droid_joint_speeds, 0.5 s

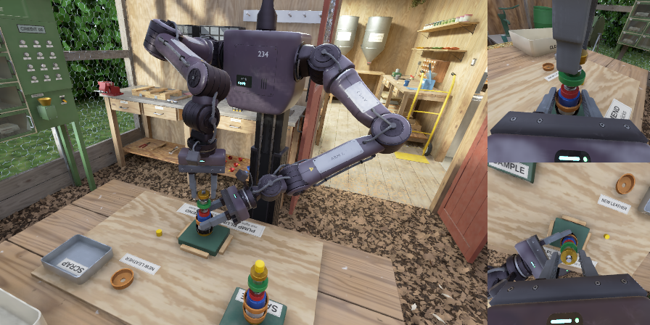R joints 100 -5 -112 67 -73 19 133, 514 57 174, -1 0 -100, 49 -87 0, 40. L joints 39 53 -88 103 15 -6 54, 517 54 89, 67 -66 -35, -70 -71 1, 48. Torso joints 833. Base. Camera 948 387 540, -80 -40 -45, -47 88 5

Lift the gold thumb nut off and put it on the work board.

[0.00, 0.00, 0.00, 0.00, 0.00, 0.00, 0.01, 0.82, 0.00, 0.00, 0.00, 0.00, 0.00, 0.00, 0.00, 0.63, 0.000, 0.000, 0.000, 0.000]
